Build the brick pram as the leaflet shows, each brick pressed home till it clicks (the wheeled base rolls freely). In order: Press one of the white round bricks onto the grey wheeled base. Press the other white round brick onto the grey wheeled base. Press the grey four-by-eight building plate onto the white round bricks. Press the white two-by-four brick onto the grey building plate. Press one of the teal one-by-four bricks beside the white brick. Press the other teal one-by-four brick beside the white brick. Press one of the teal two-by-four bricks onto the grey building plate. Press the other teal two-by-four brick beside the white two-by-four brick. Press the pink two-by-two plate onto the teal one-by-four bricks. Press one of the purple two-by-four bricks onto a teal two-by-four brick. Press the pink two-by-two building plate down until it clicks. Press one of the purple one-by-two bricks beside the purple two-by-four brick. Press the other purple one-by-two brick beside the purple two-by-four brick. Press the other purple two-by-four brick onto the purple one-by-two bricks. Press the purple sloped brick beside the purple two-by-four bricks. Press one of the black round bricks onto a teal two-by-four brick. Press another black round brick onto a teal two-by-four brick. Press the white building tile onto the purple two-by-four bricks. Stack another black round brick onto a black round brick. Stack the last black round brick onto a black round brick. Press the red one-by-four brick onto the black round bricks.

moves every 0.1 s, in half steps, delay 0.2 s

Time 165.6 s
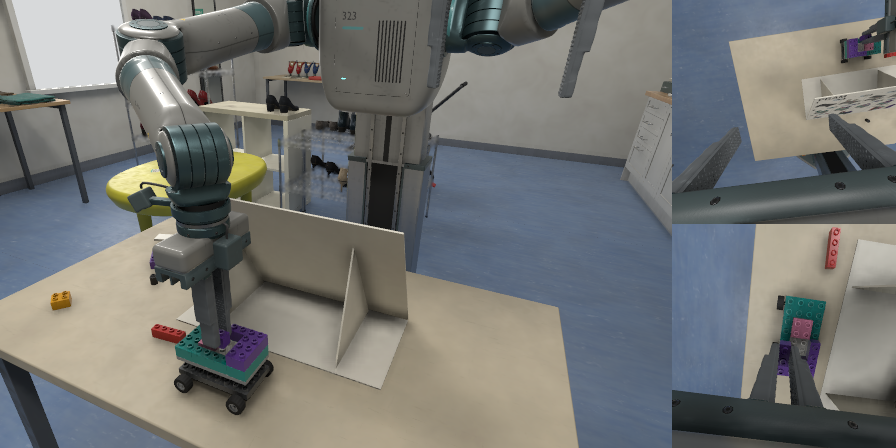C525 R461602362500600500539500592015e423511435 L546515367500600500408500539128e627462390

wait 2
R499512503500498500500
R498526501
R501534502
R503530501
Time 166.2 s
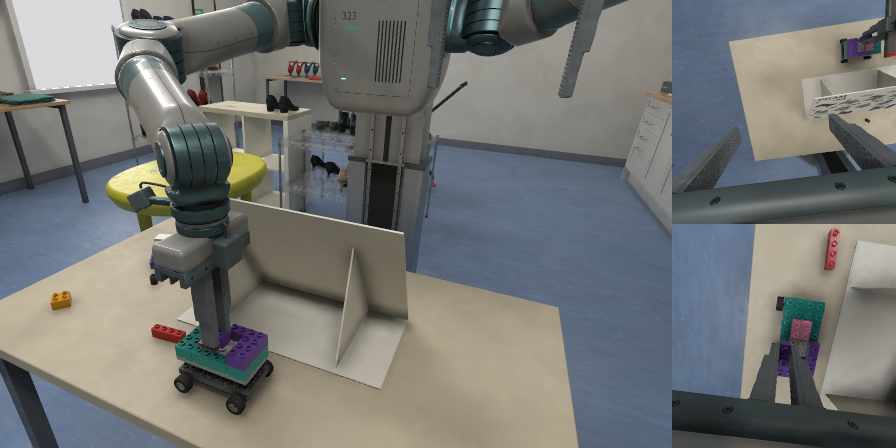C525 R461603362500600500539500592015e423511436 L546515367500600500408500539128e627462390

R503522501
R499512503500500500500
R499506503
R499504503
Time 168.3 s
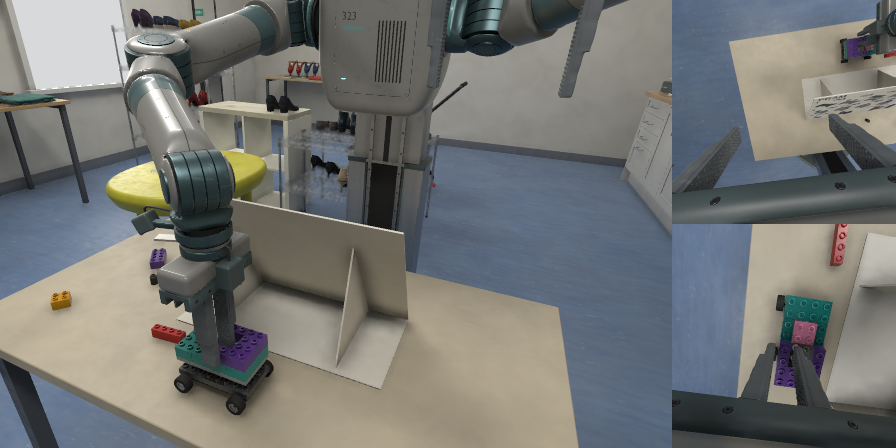C525 R461610362500600500538500592026e426516435 L546515367500600500408500539128e627462390

R458408524500494500540e449444515
R427410537500488500540e423442534
R403428552500484500540e410452548
R385448561500482500519e402464563
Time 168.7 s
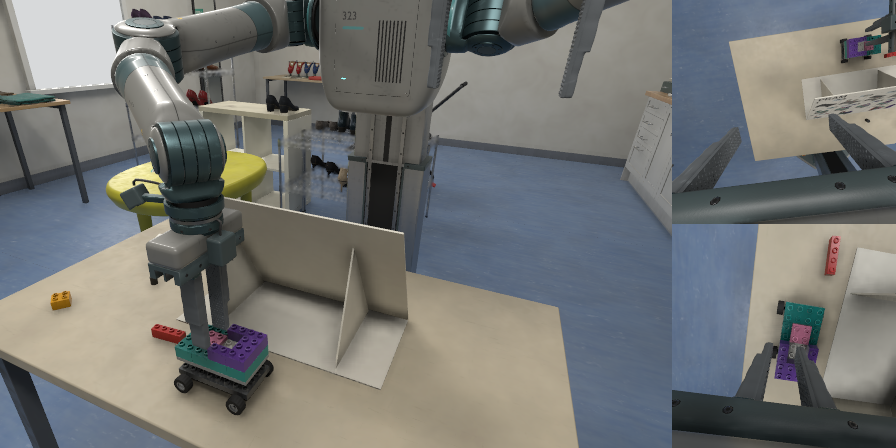C525 R458599363500600500537500593048e421511436 L546515367500600500408500539128e627462390

R378460564500480500500e405474569
R377466567502480499500e408476576
R379470570502478499500e414480577
R385480583502478499500e414484586
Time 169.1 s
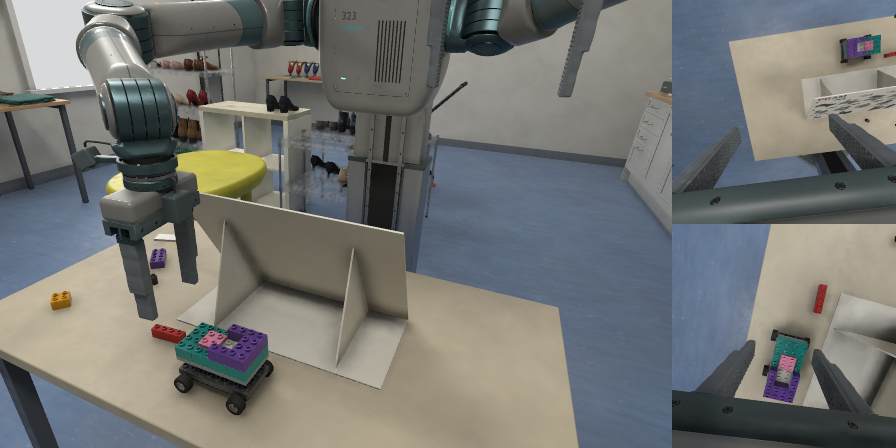C525 R440591372500600500527500596083e405503445 L546515367500600500408500539128e627462390

R396492595500478500500e417490589
R409506609500478500500
R421520619500478500500
R435530625502476499500
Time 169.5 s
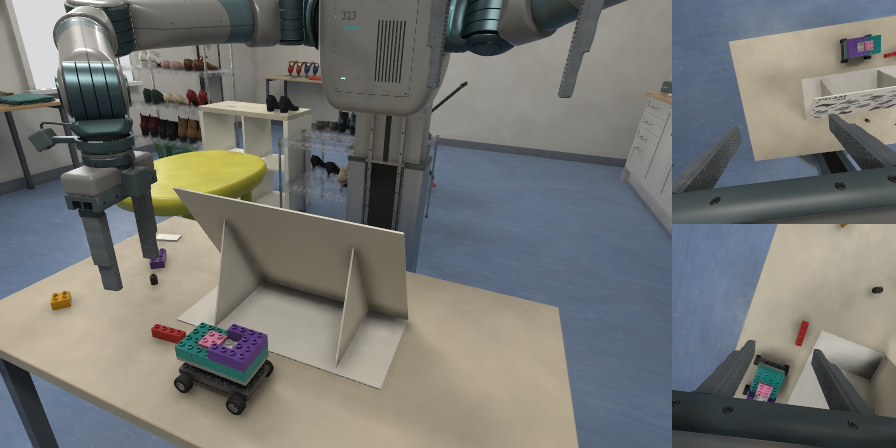C525 R422588385500600500515500599083e391500459 L546515367500600500408500539128e627462390

R446538628502478499500
R456544630502478499500
R461548632500480500500e453514602
R464550633500480500500e458510602
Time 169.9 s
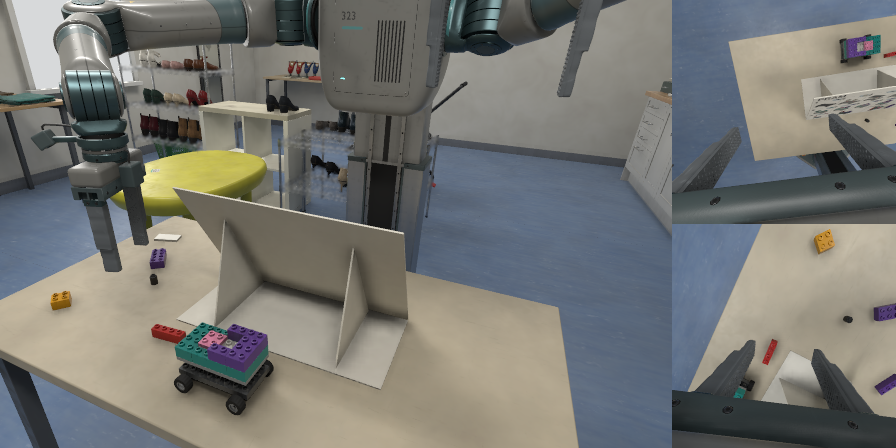C525 R413592401500600500504500600083e379501476 L546515367500600500408500539128e627462390

R466550632500480500500
R466550632502480499500
R465550630502478499500
R466550632502478499500
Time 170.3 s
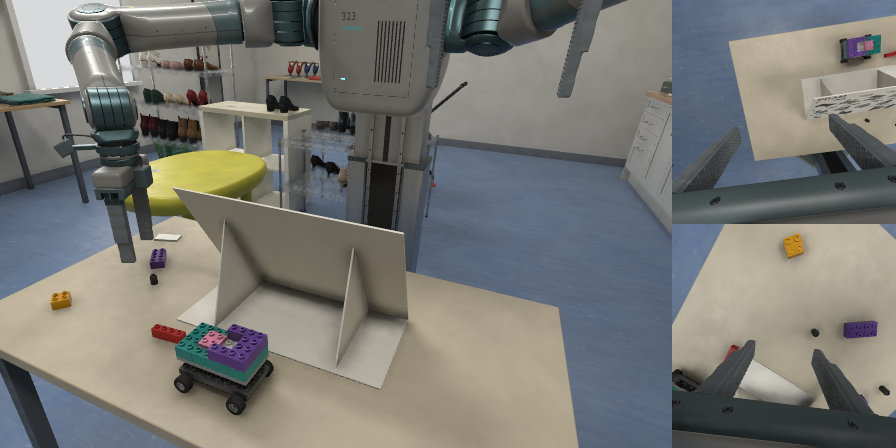C525 R406601424500600499492501600083e371503494 L546515367500600500408500539128e627462390

R468550631500480500500
R466550632500480500500
R468552626500480500500
R473560606500484500500
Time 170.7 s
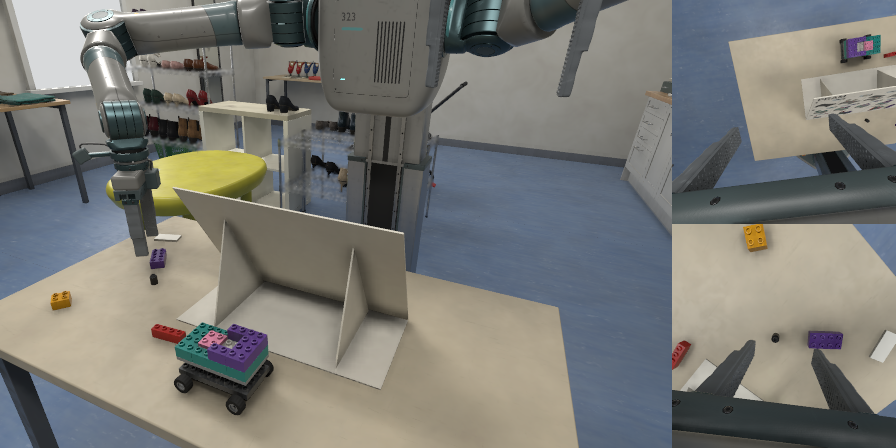C525 R400610445500600500480500598083e366505512 L546515367500600500408500539128e627462390

R482566579501488502500e500512540
R490552546
hold
hold
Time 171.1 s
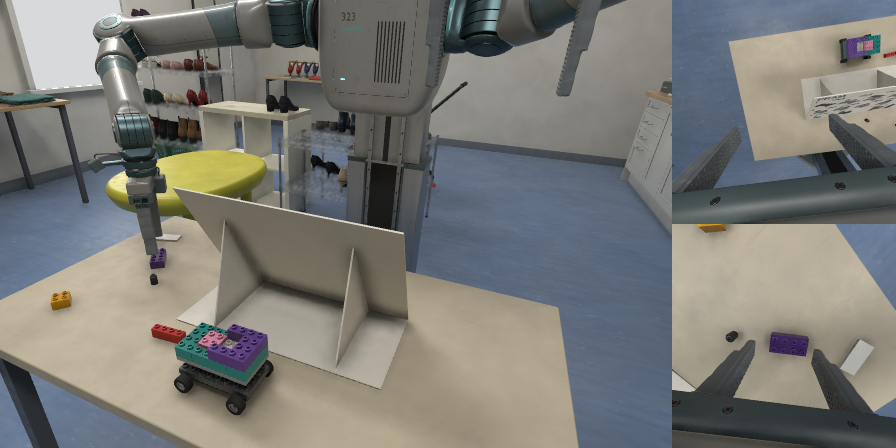C525 R395619461500600500472500596083e365507527 L546515368500600500408500539128e627462390

R501502502
R501500502500500500500
hold
hold
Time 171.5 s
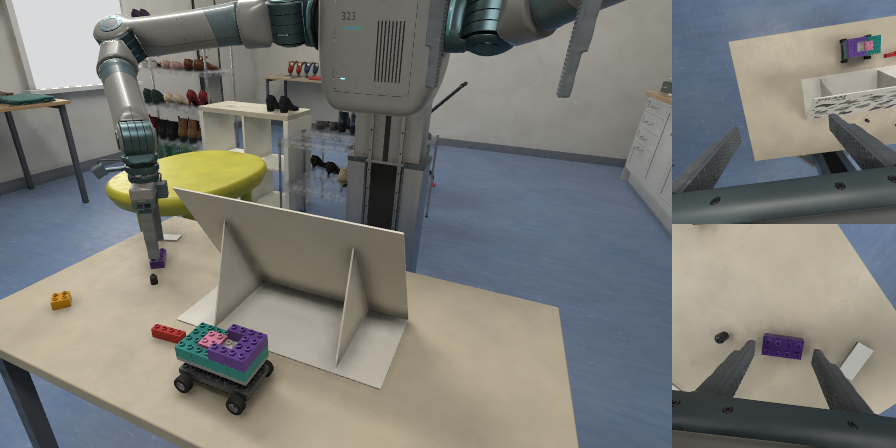C525 R395622462500600500471500596083e365507527 L546515367500600500408500539128e627462390

R502524499
R503546496499500498500
R503550496
R504534498
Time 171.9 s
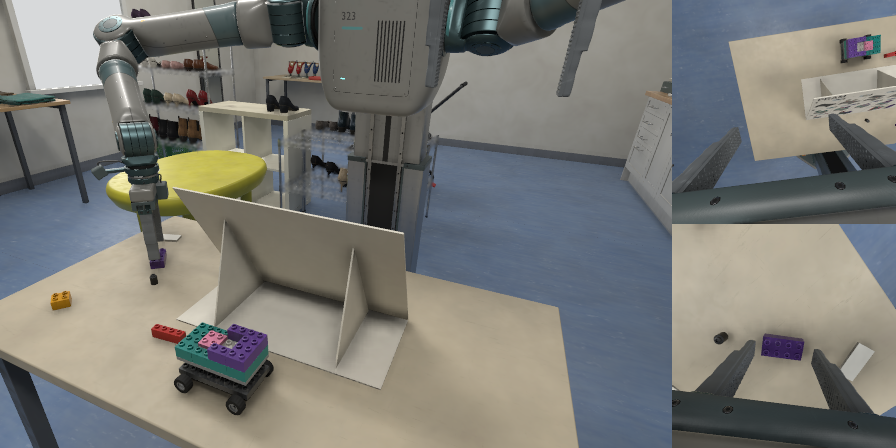C525 R395624462500600500471500596083e365508527 L546515367500600500408500539128e627462390

R502514499
hold
hold
hold
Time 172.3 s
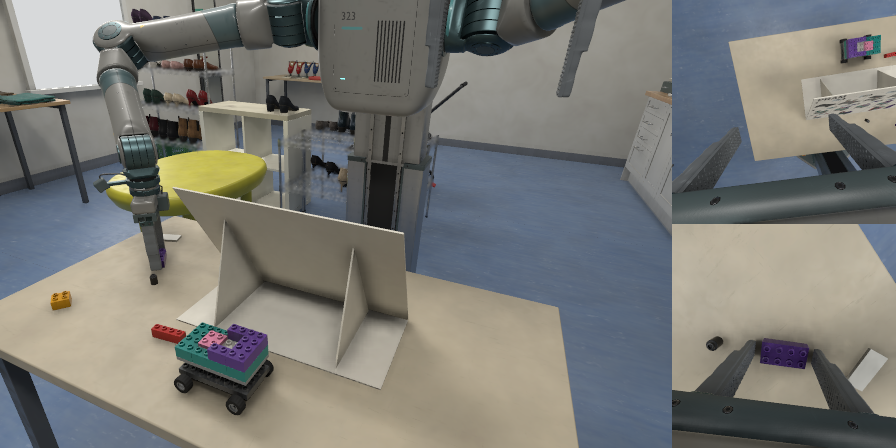C525 R395629462501600500471500596083e366511524 L546515367500600500408500539128e627462390

R501498502500500500463
hold
R501498502
hold
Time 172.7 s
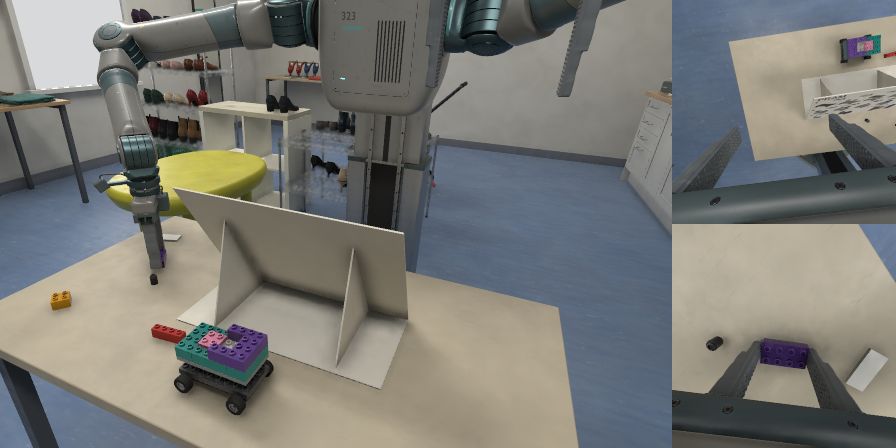C525 R395629462501600500471500596063e366511524 L546515367500600500408500539128e627462390

hold
hold
hold
hold
R504498500
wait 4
R504458487500502500500
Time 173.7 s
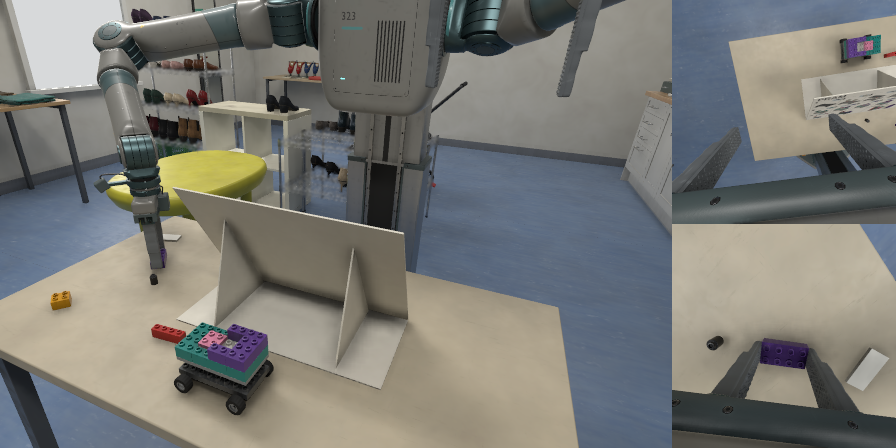C525 R395629461501600500471500596063e366511524 L546515367500600500408500539128e627462390

R511422470500504500500
R520400438500510500500
R531408415501514502500
R537422392501518502500
R540432381501520502500e514488390
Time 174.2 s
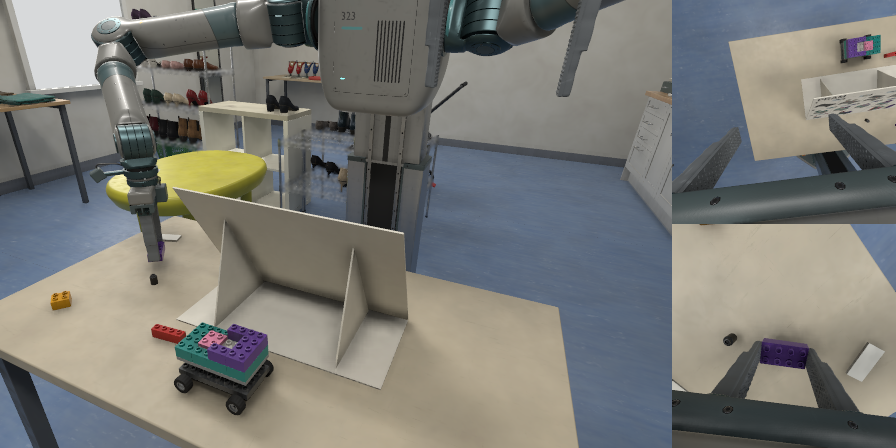C525 R396623459501600500472501596063e366508523 L546515367500600500408500539128e627462390

R540436376500520500500e518484385
R540438376500522500500
R541438378500520500500
R541438378498522501500
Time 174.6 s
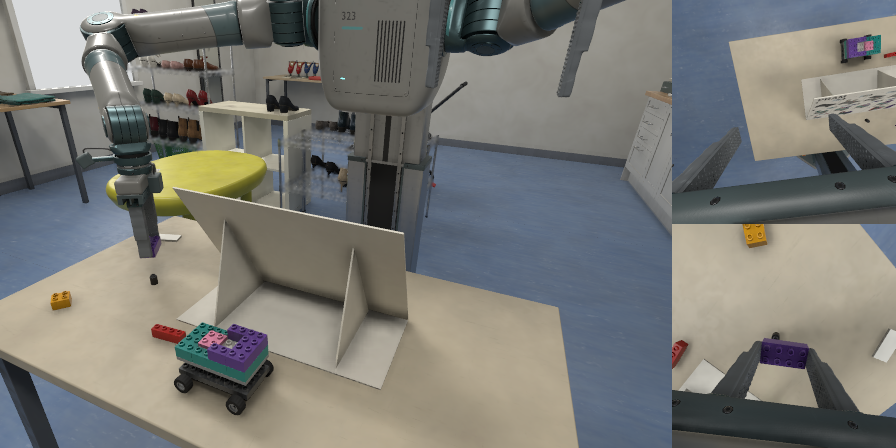C525 R402609440500600500483500599063e367506508 L546515367500600500408500539128e627462390

R542438375498520501500
R540438376498522501500
R540438376498520501500e549478388
R544440379500522500500
